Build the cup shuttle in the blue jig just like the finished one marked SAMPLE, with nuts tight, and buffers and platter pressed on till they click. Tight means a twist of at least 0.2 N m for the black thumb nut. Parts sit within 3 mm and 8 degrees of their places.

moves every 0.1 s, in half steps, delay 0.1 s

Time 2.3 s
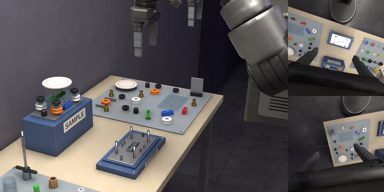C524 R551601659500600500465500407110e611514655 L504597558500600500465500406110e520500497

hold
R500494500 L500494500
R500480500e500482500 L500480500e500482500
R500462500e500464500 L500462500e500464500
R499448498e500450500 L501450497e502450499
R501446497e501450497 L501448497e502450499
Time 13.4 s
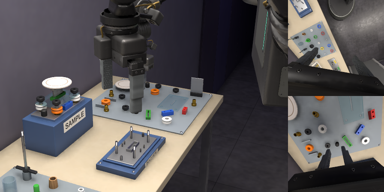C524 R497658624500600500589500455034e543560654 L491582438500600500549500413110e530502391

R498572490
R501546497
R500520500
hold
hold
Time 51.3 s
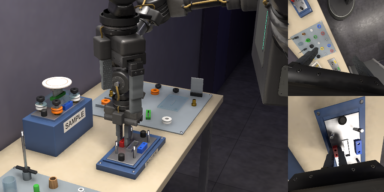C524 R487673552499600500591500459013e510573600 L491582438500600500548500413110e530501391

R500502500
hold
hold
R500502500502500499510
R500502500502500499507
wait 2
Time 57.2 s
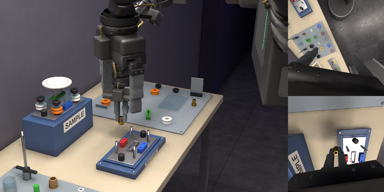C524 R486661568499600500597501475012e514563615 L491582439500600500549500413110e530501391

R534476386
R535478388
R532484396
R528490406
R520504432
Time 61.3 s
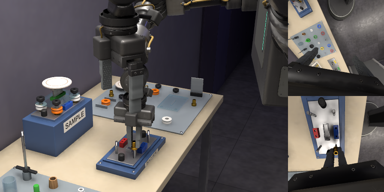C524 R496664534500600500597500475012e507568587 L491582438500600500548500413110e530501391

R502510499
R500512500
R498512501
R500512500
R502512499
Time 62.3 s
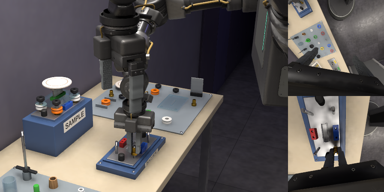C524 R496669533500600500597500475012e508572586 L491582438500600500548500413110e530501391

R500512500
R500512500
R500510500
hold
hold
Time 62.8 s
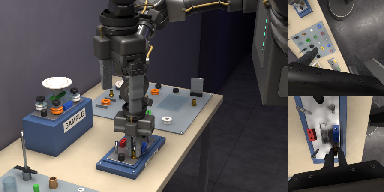C524 R496672534500600500597500475012e508574586 L491582438500600500548500413110e530501391

R500502500500500500510
hold
hold
hold
R500494500
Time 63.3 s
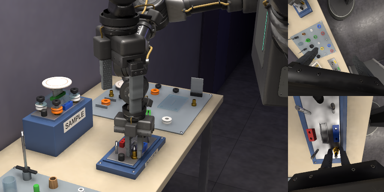C524 R496672534500600500597500475022e508574586 L491582438500600500548500413110e530501391

R501478502
R501456502
R502424504
R509408516500500500506e494430527
R525418546e499416547
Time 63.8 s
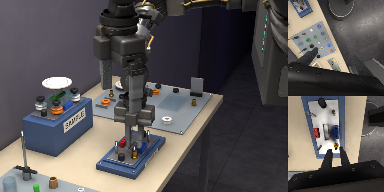C524 R496661534499600500597500475022e507569587 L491582438500600500549500413110e530501391

R543446577e509432575 Le498496501
R553480599e518468595
R556506606e525498600
R557518608e533508599
R559520607
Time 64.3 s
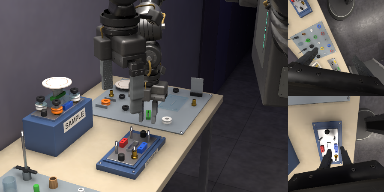C524 R507653555499600500597501475028e510556606 L491582438500600500549500413110e530501391

R558520605
R557520604
R558520605
R557520604
R558522605
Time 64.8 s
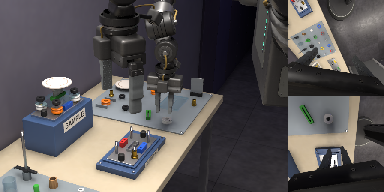C524 R521658581499600500597500475028e523560632 L491582438500600501549500413110e530501391

R557520604
R558520605
R557520604
R557520604502500499500
R558520605
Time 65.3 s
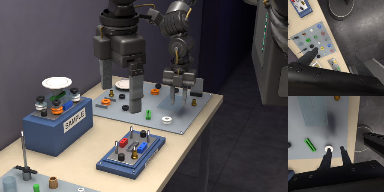C524 R535663608500600500597500475028e548563657 L491582438500600501548500413110e530501391

R556520606
R555520603
R554520596e617490535
R546518582
R532516560
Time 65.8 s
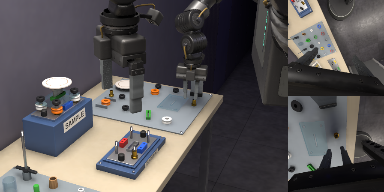C524 R550669635500600500597500475028e584563671 L491582439500600500548500413110e530501391

R517514534
R506508513
hold
hold
hold
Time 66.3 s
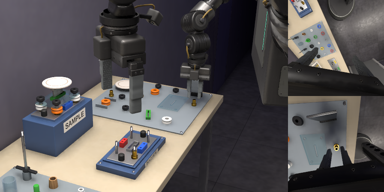C524 R552671640500600500597500475028e588563672 L491582438500600500549500413110e530501391

R502508499
R502518499
R500526500
R500526500
R500520500
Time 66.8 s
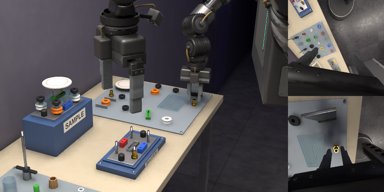C524 R553675640500600500597500475028e586565672 L491582438500600500548500413110e530501391

R500512500
hold
hold
hold
R500500500500500500478
hold
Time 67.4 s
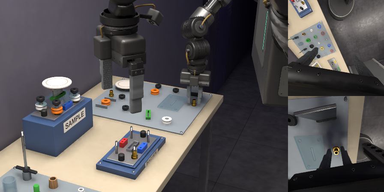C524 R553677640500600500597500475028e586566671 L491582438500600500548500413110e530501391

hold
hold
hold
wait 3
R495488494
R487474482
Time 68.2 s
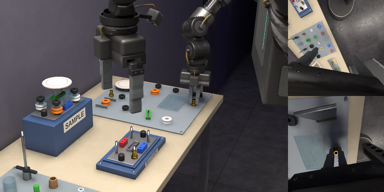C524 R552676639500600500597500475013e585565671 L491582438500600500548500413110e530501391

R466468454
R447472425
R432476408
R431480404
R429482400
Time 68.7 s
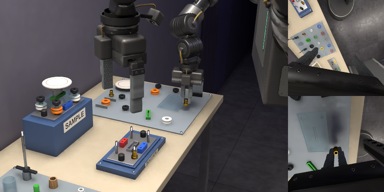C524 R542670624500600500597500475013e572566668 L491582438500600500549500413110e530501391

R430482402e379502440
R430480402e381496431
R431480404e389492425
R432482401e399494421
R430482402e407494415
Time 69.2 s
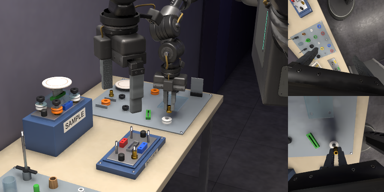C524 R524665600500600500597500475013e542566652 L491582439500600500548500413110e530501391

R430482402e415490413
R431480404
R432480403498500501500
R432480403
R431482404
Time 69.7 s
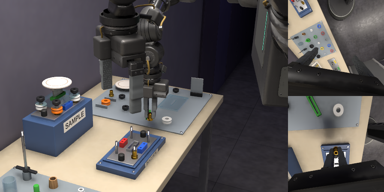C524 R507661575500600500597500475013e521564629 L491582438500600500549500413110e530501391

R430482402
R430482402e455486395
R432482403
R435486409
R442494419
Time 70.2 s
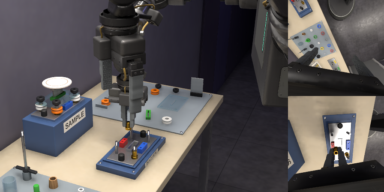C524 R490656550501600500597499475013e510562604 L491582438500600500549500413110e530501391

R459506444
R478516470
R491518491
R497512499
R501508502
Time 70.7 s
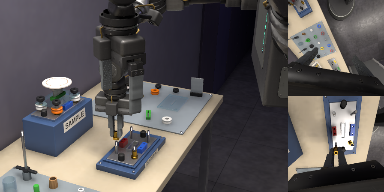C524 R482659540500600500597500475013e507564589 L491582438500600500548500413110e530501391

hold
hold
hold
hold
hold
hold
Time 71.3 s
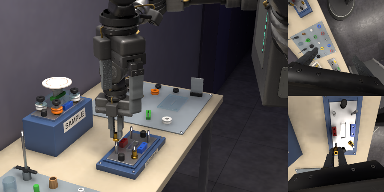C524 R482659540500600500597500475013e507565589 L491582438500600500549500413110e530501391

R501502502
R503504501
R503508501
R500508500
R500510500
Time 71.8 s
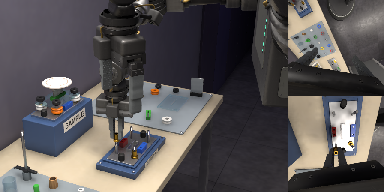C524 R483661540500600500597500475013e507565589 L491582438500600500549500413110e530501391

R500510500
R500512500
R500512500
R500512500
R500510500
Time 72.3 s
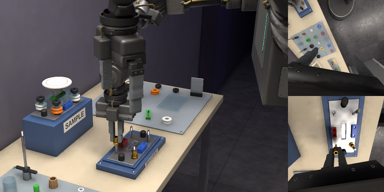C524 R482663540500600500597500475013e507567589 L491582438500600500548500413110e530501391

R500510500
R502510499
R502512499
R500512500
R500512500
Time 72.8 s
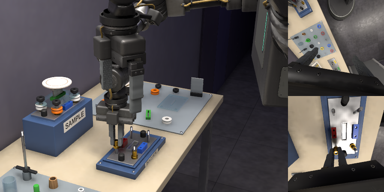C524 R483666540500600500597500475013e507569588 L491582438500600500548500413110e530501391

R501510502
R501510502
R500510500
R500512500
R500512500
